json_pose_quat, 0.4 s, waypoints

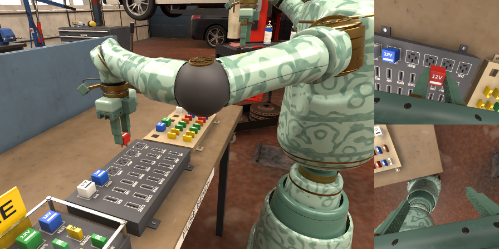R 331 -241 300, 0 0 -100, 0 -100 0, 110. L 549 354 111, -1 0 -100, 0 -100 0, 27. Base. Camera 172 838 427, 33 -84 -43, -93 -36 -1
{"right": {"position": [0.331, -0.241, 0.300], "rotation": [0.000, -1.000, 0.000, 0.001], "gripper": 0.110}, "left": {"position": [0.549, 0.354, 0.111], "rotation": [0.001, 1.000, -0.002, -0.003], "gripper": 0.027}, "base": [0.000, 0.000, 0.000]}

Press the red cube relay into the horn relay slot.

{"left": {"position": [0.549, 0.414, 0.089], "rotation": [0.000, 1.000, 0.000, 0.000], "gripper": 0.000}, "base": [0.000, 0.000, 0.001]}
